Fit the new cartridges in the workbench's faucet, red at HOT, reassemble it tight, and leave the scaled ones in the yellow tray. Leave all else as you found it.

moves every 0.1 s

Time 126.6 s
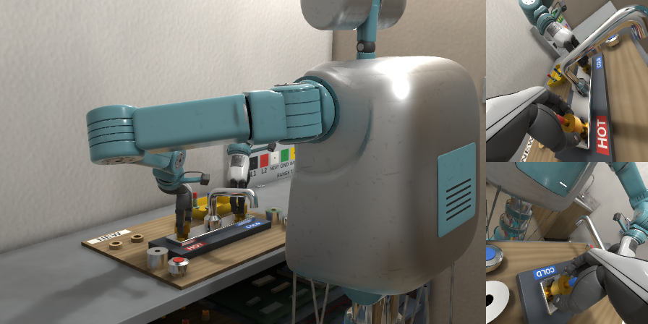C513 R499616624500600501474501403031t515523624i524569625m507570625e568552659 L464616586500600499488499401030t515476624i524431625m506430625e446544496

R500500500500533500500 L500500500500533500500
R500501500500532500500e522487512 L500500500500533500500
R500501500500532500500 L500500500500533500500e500506514
R500501500500533500500 L500500500500533500500
R500501500500534500500 L501500501500534500500
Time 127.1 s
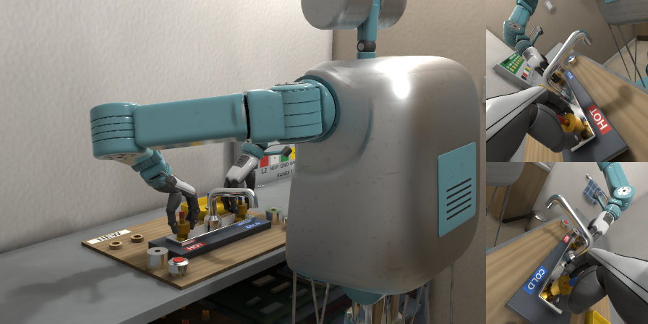C513 R499616624500600501428501430031t515523624i524569625m507570625e579546664 L464616586500600500439499421030t516476624i524431626m506431625e446543502

R500501500499534500500e509493504 L501500501500534500500
R500501499499534500500e512513502 L501500501500535500500
R500501499500538500500 L501500500500539500500e503503534
R500501500500543500500 L501500500500542500500
R499501501500548500500 L500500500500547500500
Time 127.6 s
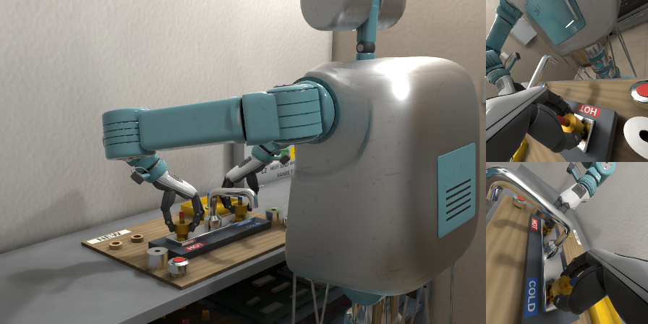C513 R499616624500600500400500498031t514524624i523569625m507570625e583551665 L464616587501600500401501484030t516476624i524431625m506431625e448547518

R499501501500553500500t504516496 L501500500500552501500
R499501501500557500500 L501500500500556501500e517498550
R499501501500558500500 L501500500500558501500
R499501500501556500500t502508499i500497500m500497499 L500500500499556501500t500492499i499503499m500503499
R500500500501551499500t500501500i500501500m500501500e463521470 L500500500499551501500t499500500i500499500m500499500e515494530
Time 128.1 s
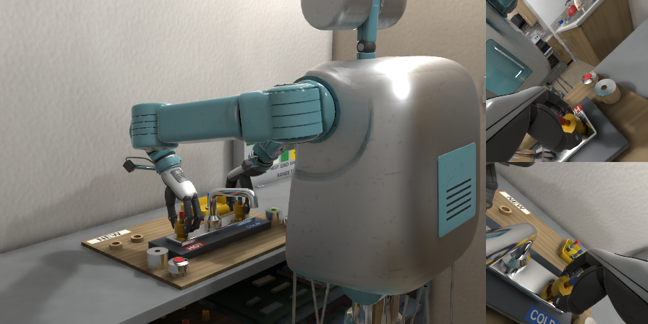C513 R499616624499600500443500582032t514522624i524569626m506569625e569565655 L464616587501600500433501574031t517477624i524431625m506431625e456548540

R500500500501538499500t500499500 L500500501500537501500t499500500
R500501500501519499500t500499500i500502500m500502500 L500500500500519501500t499501500i500498500m500498500
R501501500500506499500t500499500i500503500m500502500 Lt499502500i500498500m500498500
Rt500498500i500503500m500503500 Lt499502500i500498500m500497500
Rt500497500i500503500 Lt499502500i500498500m500497500
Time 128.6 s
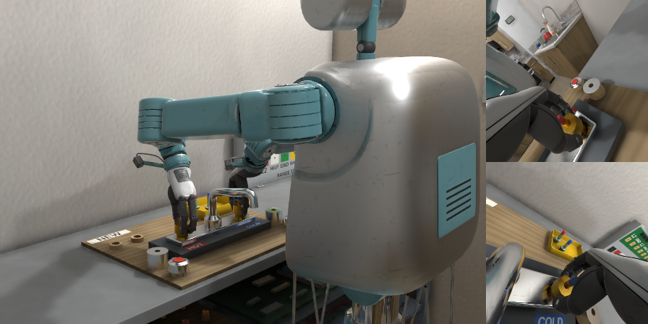C513 R499616624500600500466500594038t514520624i524572625m507573625e562569649 L464616587501600500453500588037t516480624i524428626m506428625e459546545

R500500500t501498500i500502500m500502500
R500500500500497500500 L500500500500497501500t500501500i500498500
R500500500500482500500t501500500i500501500 L500500500500481500500m500499500
R500500500500464500500e523484522 L500501500500464500500
R500500500500451500500 L499501500500452500500i499499500
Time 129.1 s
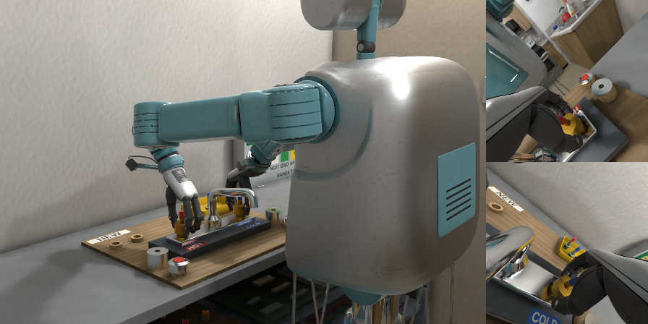C513 R499616624500600500436500577041t515519624i524574625m507575625e567566653 L464616587500600500426500567041t515481624i524426626m506426625e457547542

R500500500500445500500 L500500500500446500500e483502465
R501500500500443500500 L500500500500443500500
R501499500499444500500e529473519 L499499500500444500500e482499451
R500499500499449500500 L500499499501450499500
R500499500499455500500e505469509 L500499499501456499500
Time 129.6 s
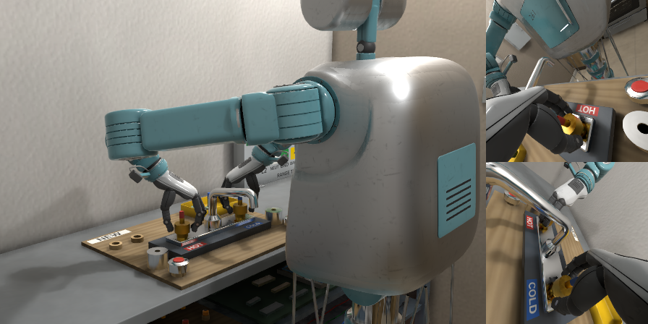C513 R499616624501600501400501498041t515519624i524574625m507575625e583553664 L464616587500600500401499484041t515481624i523425626m506426625e448548520

R500500500499460500500 L500500500500459500500
R499499502499464500500 L500500500500463500500e496492468
R498499502499466500500 L500500500501466500500
R498499501500466501500 L500500500501467500500
R500500499500467501500e493521495 L500500500500468499500e498483483
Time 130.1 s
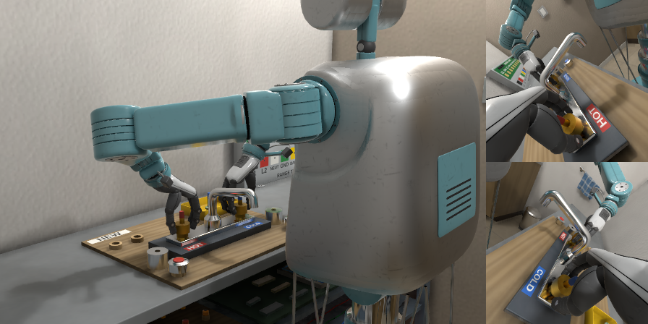C513 R499616624500600501427501432041t515519624i524574625m507575625e579545664 L464616587499600500437499422041t515481624i523425626m506426625e446545504

R501500499499469500500 L500500500500469499500
R501500500499470500500 L500500500500470500500
R499499500500470500500 L501500499500471500500
R500500499500470500500 L501499499500470499500e501504490
R500500499500469500500 L501500500500469499500e503525486
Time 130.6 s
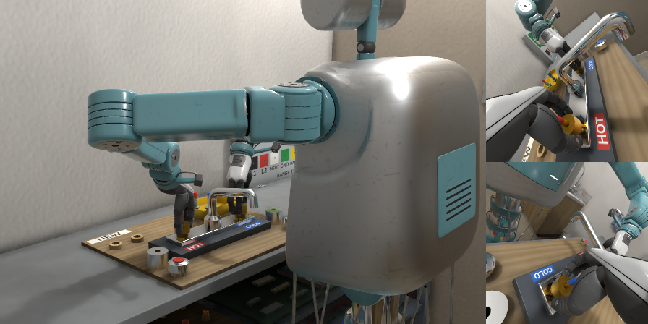C513 R499616624500600499473500404041t515519624i524574625m507575625e571553660 L465616586500600499487499401041t515481624i523425626m506426625e445538499

R500500500500468500500 L499500501500468500500e504533487
R499500500501465500500 L499500501500464501500
R500501500501457500500 L499500501500456501500
R500500500500449500500t500504500i500496500m500496500 L499499501501448501500t500496500i500504500m500504500
R500500500500445500500t500505500i500495500m500495500e458494464 L499499501501444501500t500495500i500505500m500505500
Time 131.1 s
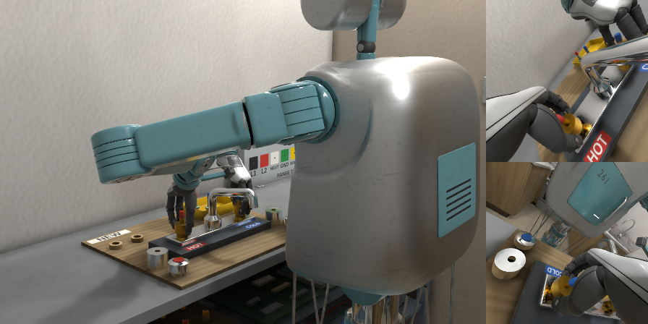C513 R499616624500600499549499413037t515521624i524572626m507573625e554554649 L464616586500600499560499420037t516479624i523427626m506428625e447553500

R500500500501445501500t500505500i500495500m500495500 L499500501501444500500t500495500i500506500m500505500
R500500501501448501500t500501500i500499500m500499500 L500500500500448500500t500496500i500505500m500505500
R500500501501463500500t500505499i500497499m500498499 L501500500499463501500t501495499i500502499m500501499
R499500501501498499500t501511497i499495498m500496498 L501501500499499501500t501490498i500504499m500504499
R499500500501531500500t501516496i499493498m500493497e512501515 L501501500499531500500t502486496i499506498m500506497
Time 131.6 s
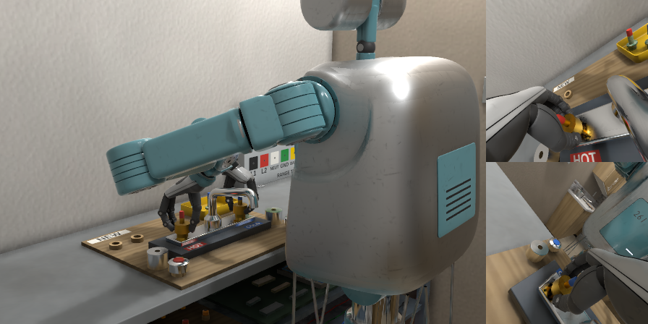C513 R499616624500600500588500452032t515523624i524570625m507571625e542552637 L464616587500600500593500464032t515477624i524431625m506430625e451562514

R500500500500549500500t500511498i499495499m500494498 L500500500500549500500t501488497m500506498e490478460
R500500500500555500500t500508499m499495499 L500501500500555500500t500488497m500506498
R500500500500556500500e542505536 L501501500500556500500t500486497i499506499m500506498
R500500500500553500500t501509498 L501501500500554499500
R500500500499545500500t501511497i499494499m500494498 L500500500500546499500e496473492
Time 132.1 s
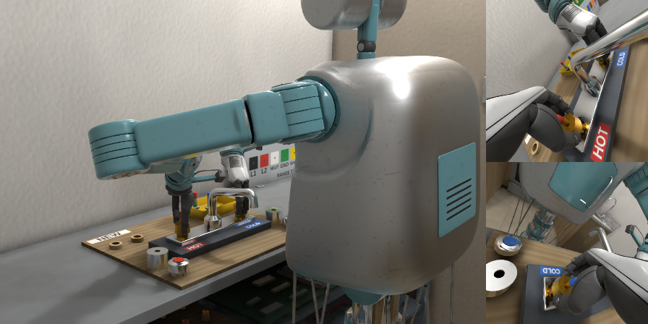C513 R499616624500600501512501401031t515524624i524570625m506570625e560554654 L464616586500600499526499403030t515476624i524431625m506430625e447550496

R499500500499538500500t501513497m500493498 L500500500500538499500t501487497m500507498
R499500500500534500500t501509498i500496499m500495498e528496516 L500500500500534500500
R499500500500533501500 L500500500501533500500
R499500500500533501500t500509498m500496499 L500501500500533500500
R499500500500533500500e519486511 L500500501500533500500e499502514
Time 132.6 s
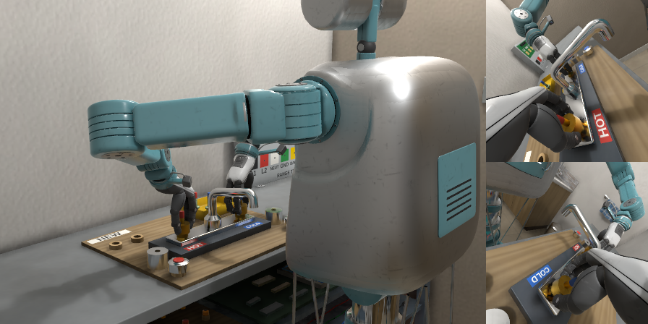C513 R499616624500600501445501417031t515523624i524569625m506570625e576552662 L464616586500600499457499410030t516476624i524431625m506430625e446542499

R499500501500533500500 L500500501500533500500
R500500501500534500500 L500500501500535500500
R500500500499535500500e511493504 L501500500500536500500
R500500500499536500500t501512497i499495499m500494498e511505502 L501500500500537499500
R500501500499538500500 L501500500500538500500
